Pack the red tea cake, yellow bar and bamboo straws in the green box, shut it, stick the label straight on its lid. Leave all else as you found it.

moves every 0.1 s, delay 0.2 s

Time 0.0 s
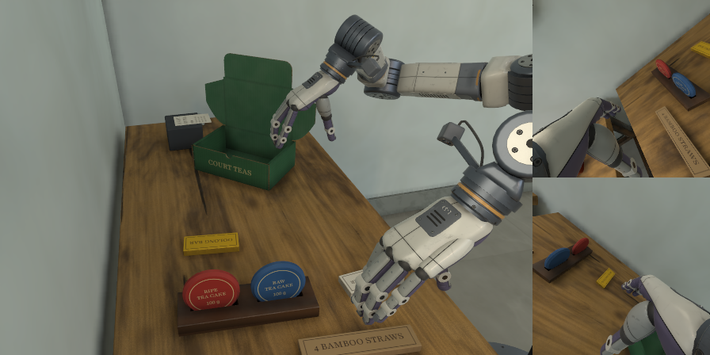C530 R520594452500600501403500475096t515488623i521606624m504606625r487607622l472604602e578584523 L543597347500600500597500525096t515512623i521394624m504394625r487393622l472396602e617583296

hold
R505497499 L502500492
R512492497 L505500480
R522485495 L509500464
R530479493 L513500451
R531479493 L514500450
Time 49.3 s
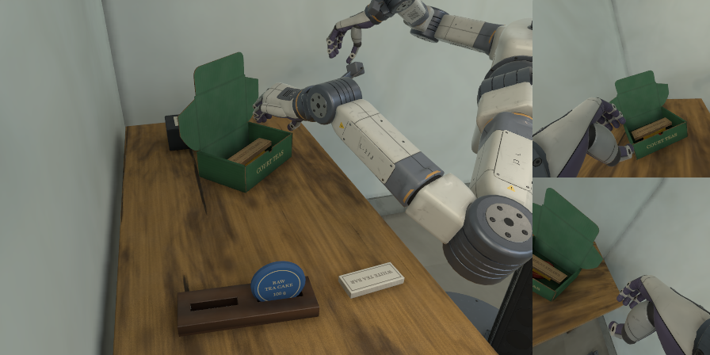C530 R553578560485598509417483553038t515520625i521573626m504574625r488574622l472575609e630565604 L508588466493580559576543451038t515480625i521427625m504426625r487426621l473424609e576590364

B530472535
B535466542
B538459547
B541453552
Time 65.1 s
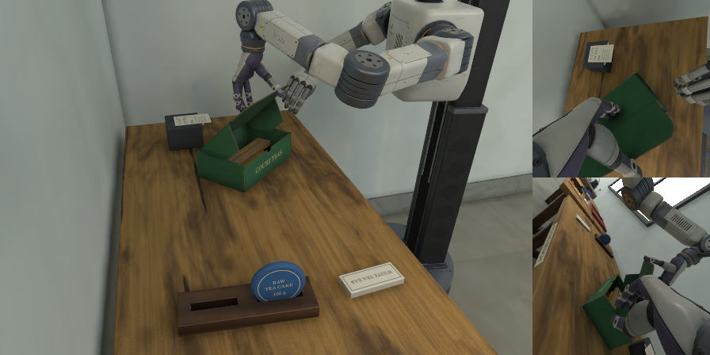C530 R522618557455584471481460410014t515532624i521561625m504561625r488562622l473564609e546611671 L498599522545585473572447456096t515512623i521396625m504394625r488393622l473398604e550568470

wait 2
R486502507497497497500
R472504515494494494500
R462505522492493492500
R465504521492493493500e501466529
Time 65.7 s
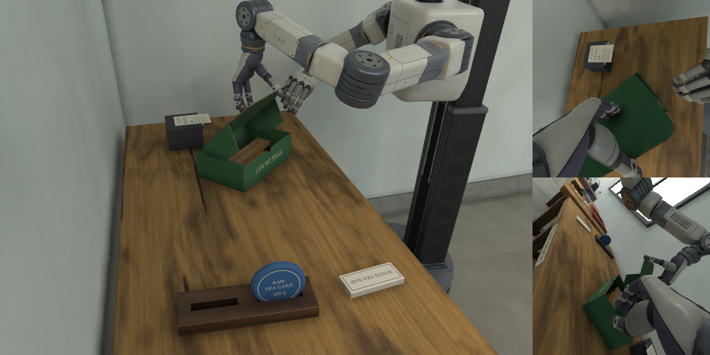C530 R519619558457585469482458411014t515532624i521561625m504561625r488562622l473564609e546610673 L498599521545585473572447456096t515512623i521396625m504393625r488393622l473398604e550568470

R466505519493493493500
R467504518493493493500
R467504516493494493500e497481507 Lm500501501
R468504513494495494500e501506498
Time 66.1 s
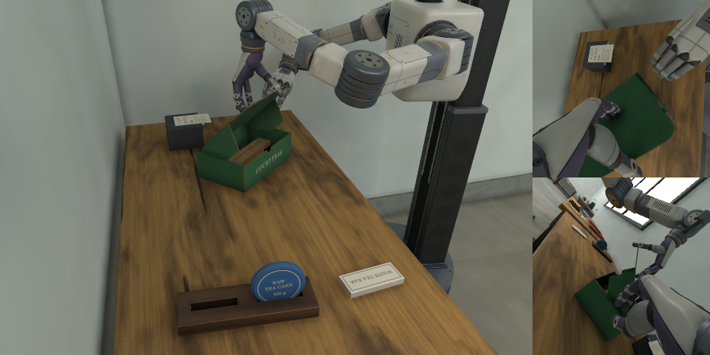C530 R506621565470585457487451414014t515532624i521561625m504561625r488562622l473564609e547598685 L498599522545585473572447456096t515512623i521396625m504394625r488393622l473398604e550568470

R469506511494495494500e505527491
R470506509494494494500e504532485
R462512500493494494500e496535468
R450519487493494494500
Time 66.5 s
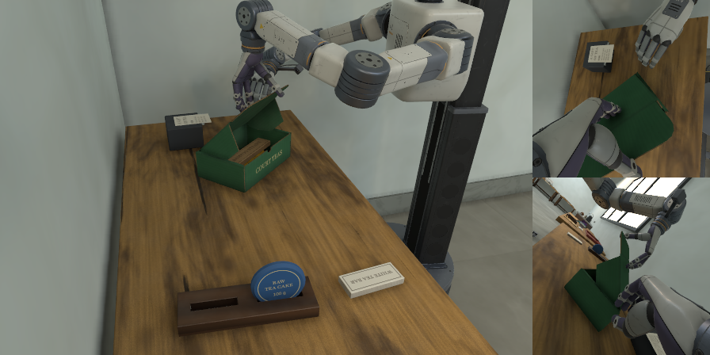C530 R493623571480583448488445417014t515532624i521561625m504561625r488562622l473564609e547597685 L498599522545585473573447456096t515512623i521396625m504394626r488393622l473398604e550568470

R449525472494495495500 Lm500501500
R455526462496497497500
R470523461
R483517465500500500500 L501501500500500500500
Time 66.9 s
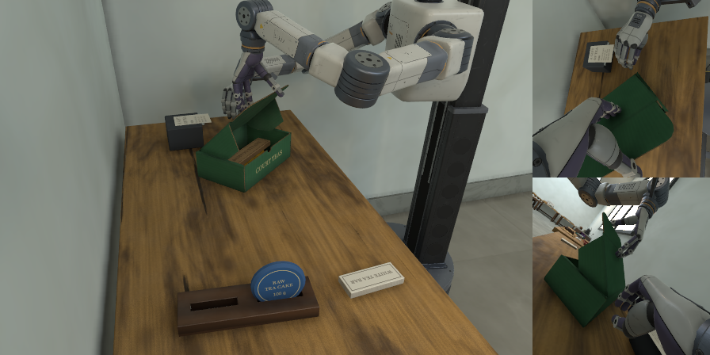C530 R475630564491579439490439422014t515532624i521561625m504561625r488562622l473564609e543609667 L498599522545585473572447456096t515512623i521396625m504395626r488393622l473398604e550568470

R494512471 L503509498504501507500m499500500
R501510474e496500480 L506519496509501515500
R503507482 L505518495512501519500
L500509499512500518500m500499500
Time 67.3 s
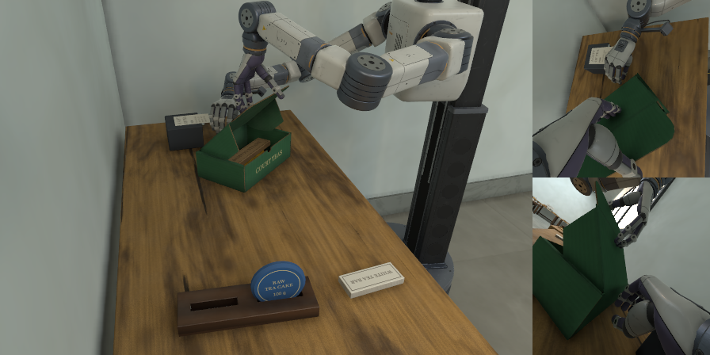C530 R469637551493578438490438422014t515532624i521561625m504561625r488562622l473564609e538611648 L498601522540588475575453454096t515514622i521396625m504395626r488393622l473398604e551568468

L493502504511500517500t499494502
R501502499500499500500i501503501 L489503507510500516500t499491503
Ri501504501 L491512505512500518500t499487505
L494522504513500521500t501484506
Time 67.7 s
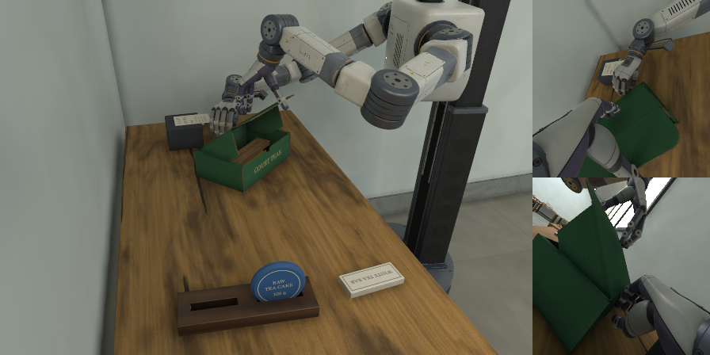C530 R469638548492579439490438422013t515532624i520559625m504561625r488562622l473564609e537611645 L497604522517598489583480448096t514522619i521396625m503394626r488393622l473398604e562574458

R504502496i502506501 L495531503513500520500t502479508
L495533504511500516500t502475509
Ri502507502 L494530504508500511500t503481506
L494528505505500507500t502486504m501501500
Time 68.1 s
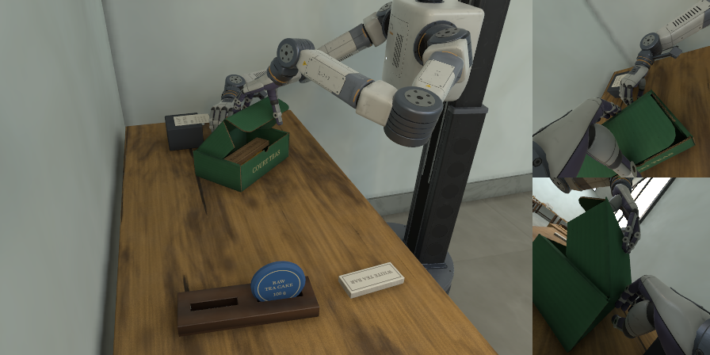C530 R469638548492578438490438422013t515532624i521559624m504561625r488562622l473564609e537611645 L494611523492600505584509447096t514515622i521395625m503393625r488393622l473398604e573581451

Ri501506502 L492524506
R502500498 L491521506499500499500t502495501
R501493506501500500500 L493514505t502498500
R501483516502500500500 Lt502501500m500503501
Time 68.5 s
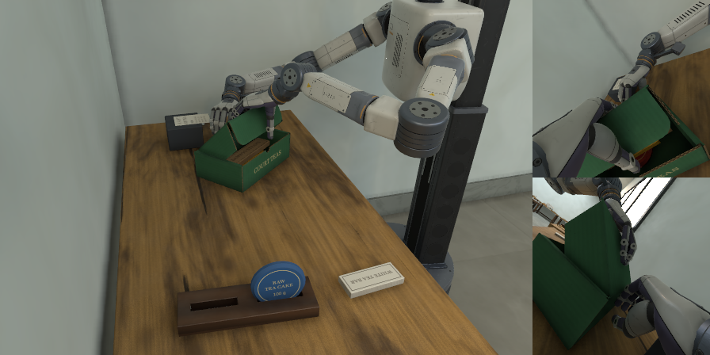C530 R469638548492578439490438422015t515532624i522562626m504561625r488562622l473564609e537611645 L491620526483598511583520448095t515503626i521393624m504392625r488393622l473398603e578587450

R507466522506500499500i500503500 Lt502503500
R516453522511501498500i499498499 L500504500t502504500i499502501
R527447511515502498500i499496499e488450541 Lt502503500m500504501
R536451498517503497500e486441530 Lt501502499
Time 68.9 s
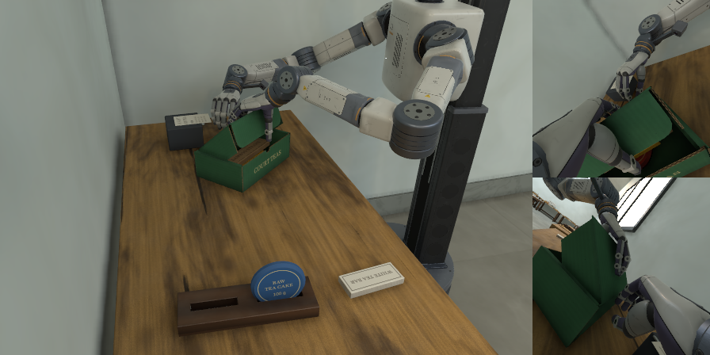C530 R471629554493582443489442419016t515532624i522566626m504561625r488562622l473564609e537608652 L490622526484598510583519447096t515507625i521393624m504392625r488393622l473398603e576588451

R543460483517502497500 Lt501501500
R545467473516502497500 Lt501501500
R540477471512502497500 Li500502501
R531483475507502498500 Lm500504500
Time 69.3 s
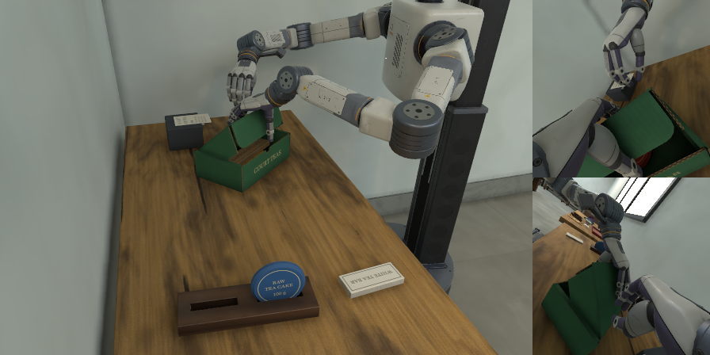C530 R484613554493591460486459410015t515532624i521562626m504561625r488562622l473564609e532587664 L490622526484598510583519447096t516511623i521393624m504393625r488393622l473398603e576588451

R518492485
Li500503501
Lt500498501m500504501
Lt500497501m500504501
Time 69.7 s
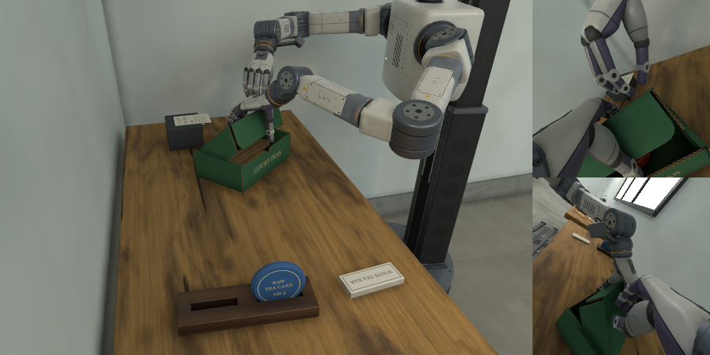C530 R497605545494596471483471406015t515532624i521562626m504561625r488562622l473564609e528576659 L490622526484598510583519447096t516513623i521394624m504393625r488393622l472397603e576588451

hold
Lt500496501
R500501500 Lt500496501
R502505498 L499506500502500502500m500504501
R504510495501501500500 L498510499504501506500
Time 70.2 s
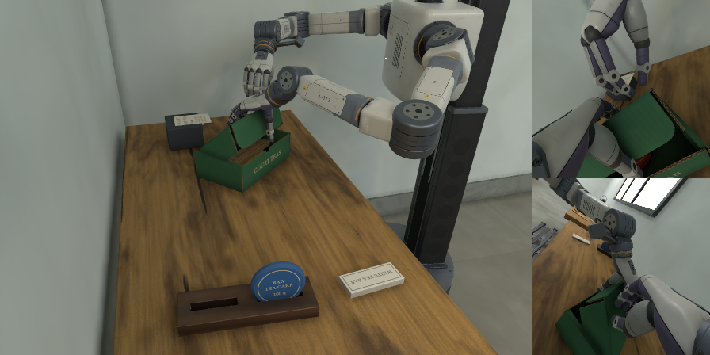C530 R497606545495595471483470406015t515532624i521562626m504561625r488562622l473564609e528576659 L490622527484598510583519447096t515513623i521395624m504394625r488393622l472397603e576588451

R506512494 L499513498506501509500t500496501i501501500e515505494
R506512494502501500500 L500513498507500511500i501500500e518506493
R506512495502500499500 L501509497508500512500i501499500
R506513495502500499500 L503504497508500512500t498496501i500497499m499500501
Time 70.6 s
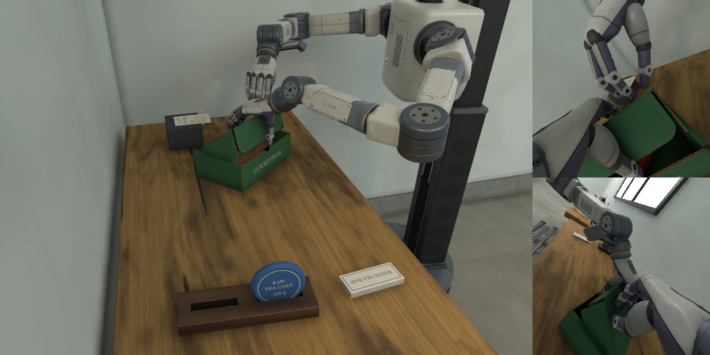C530 R499609543494596472482471406014t515532624i521561625m504561625r488562622l473564609e528577658 L489624527475595516580530448096t517512623i521397625m504396626r488393622l472397603e580590450

R506513495502500499500 L503498497508500512500t498496501
R506513496503500500500e499499496 L504495498507500511500t498496501m500497500
R505513496503500500500e498498493 L504491498505500508500t499496501
R505513496503500499500 L503488497503500505500m501498499
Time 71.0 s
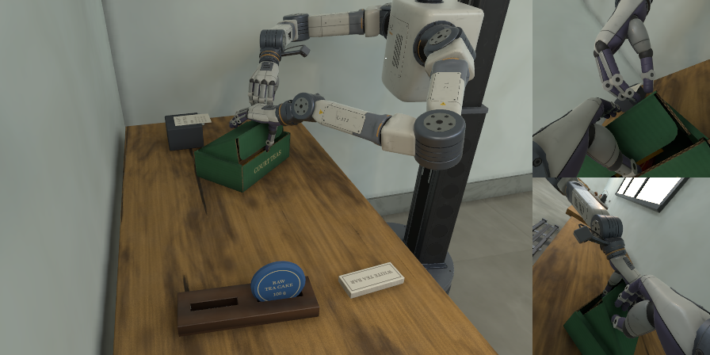C530 R501612541495596474482473405014t515532624i521560625m504561625r488562622l473564609e527578656 L490626526461589525575546452096t516511623i522395624m503396626r488393622l472397603e588592447

R504513496504500499500 L505484497
R503512497505500499500 L507484495t500496500
R503514496506500499500t502500501 L512484492499500499500t500497500
R504517496507500499500t503500501 L517484489498500497500
